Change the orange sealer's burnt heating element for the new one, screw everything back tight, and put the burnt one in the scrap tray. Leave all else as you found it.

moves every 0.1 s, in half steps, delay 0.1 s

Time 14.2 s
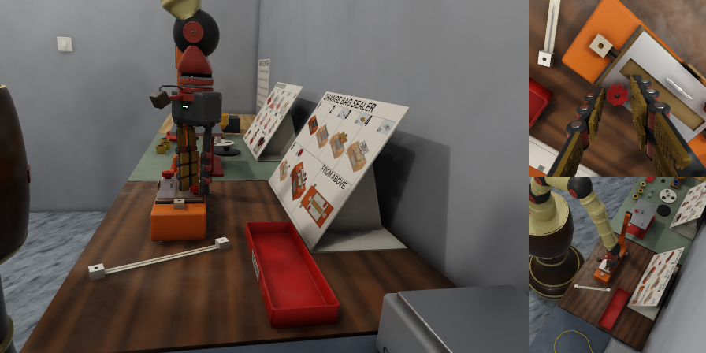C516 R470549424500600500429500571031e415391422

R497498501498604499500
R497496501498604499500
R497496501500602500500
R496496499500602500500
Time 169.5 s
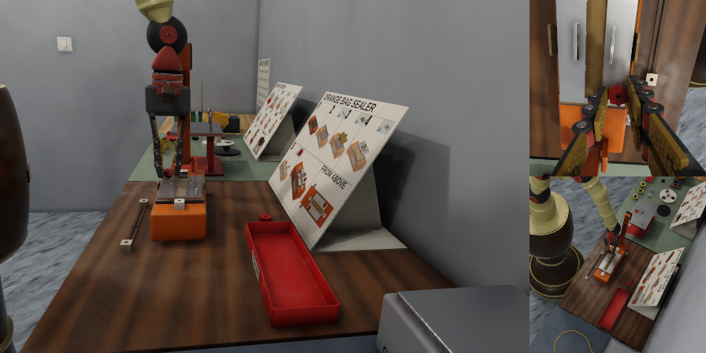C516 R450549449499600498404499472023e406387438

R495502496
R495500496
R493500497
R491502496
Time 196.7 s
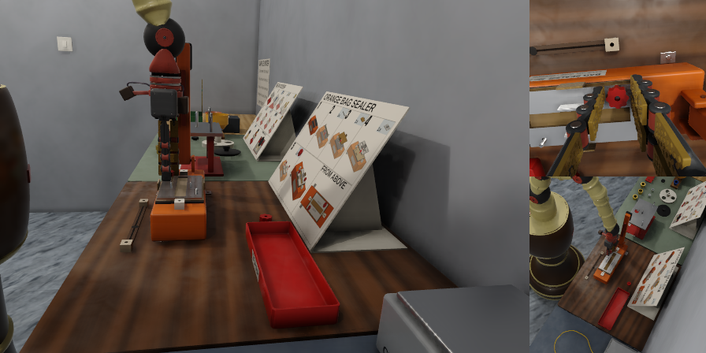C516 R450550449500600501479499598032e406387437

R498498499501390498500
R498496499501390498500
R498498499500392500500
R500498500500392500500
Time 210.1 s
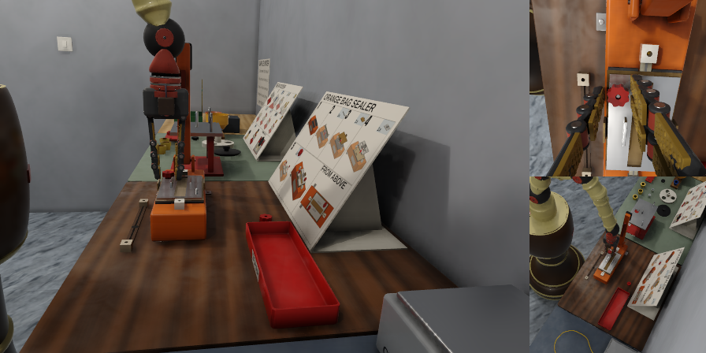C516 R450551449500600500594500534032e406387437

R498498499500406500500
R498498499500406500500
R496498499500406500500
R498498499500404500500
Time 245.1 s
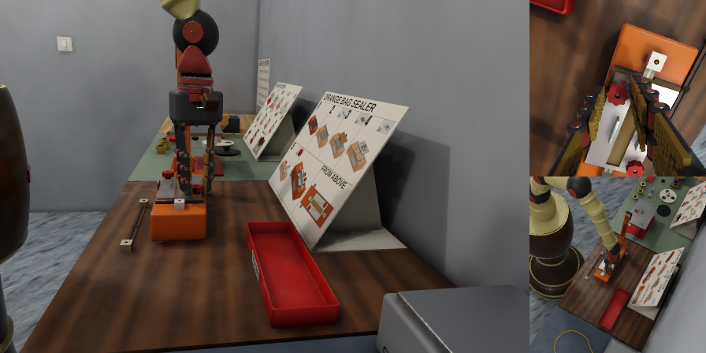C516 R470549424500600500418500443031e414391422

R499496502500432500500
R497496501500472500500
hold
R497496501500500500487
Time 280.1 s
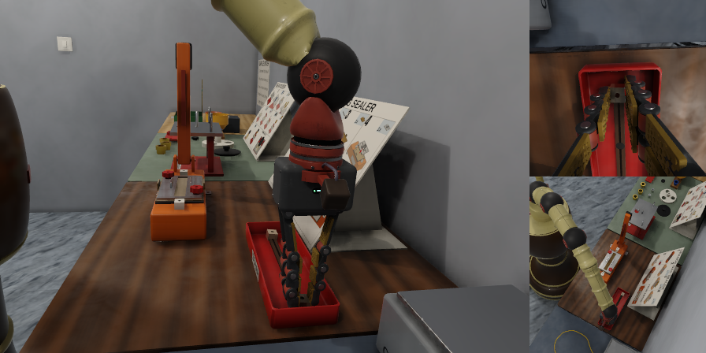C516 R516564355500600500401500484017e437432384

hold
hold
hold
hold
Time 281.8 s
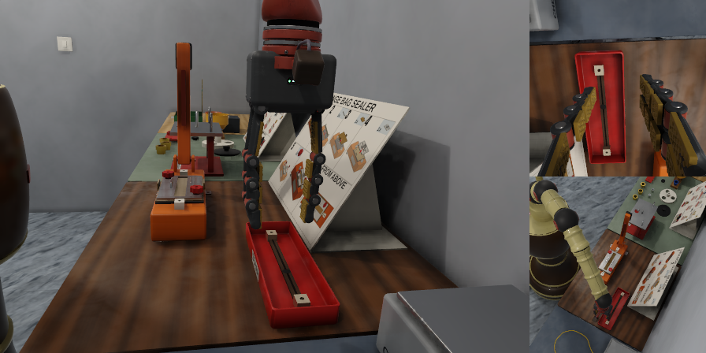C516 R506533354500600501401500484059e425406386

R498496499500500500540
R497496501500500500540
R497494503500500500540
R496494500500500500538
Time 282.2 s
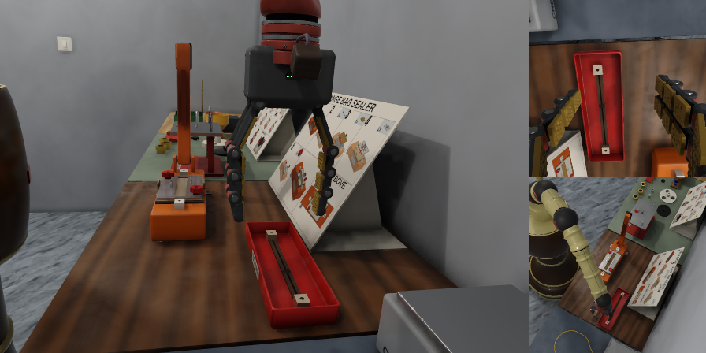C516 R506533354500600501401500484099e424405386

R496496500
hold
hold
hold
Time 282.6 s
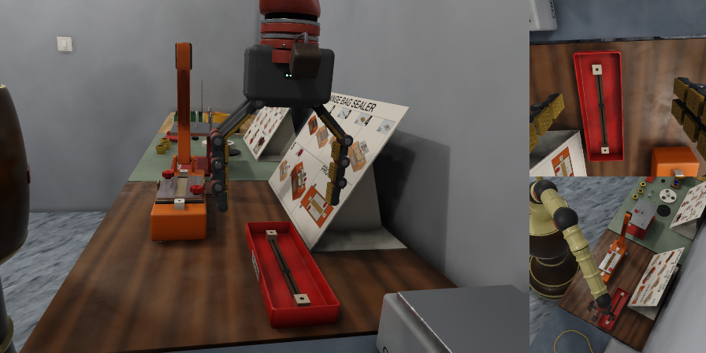C516 R506532354500600501401500484132e424405386

hold
hold
hold
hold
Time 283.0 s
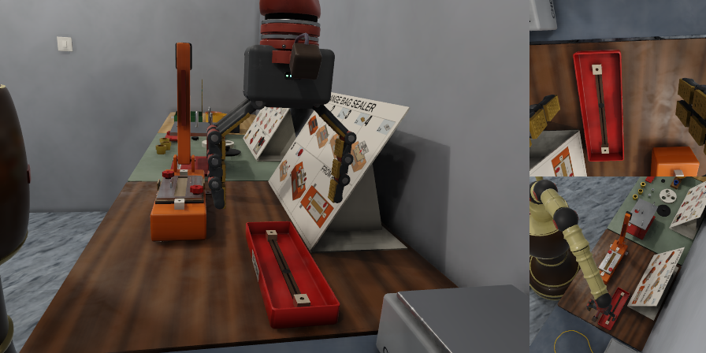C516 R506532354500600501401500484132e424405386

hold
hold
hold
hold
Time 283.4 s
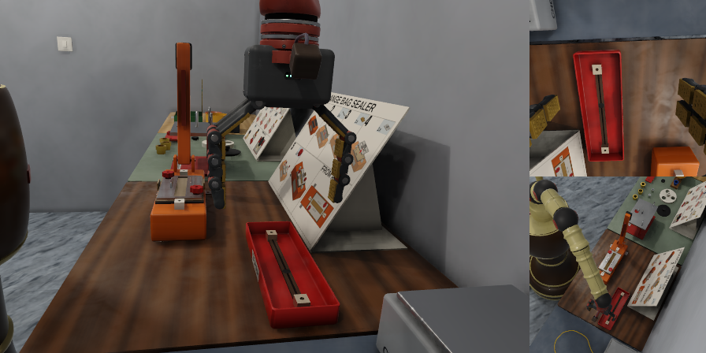C516 R506532354500600501401500484132e424405386

done
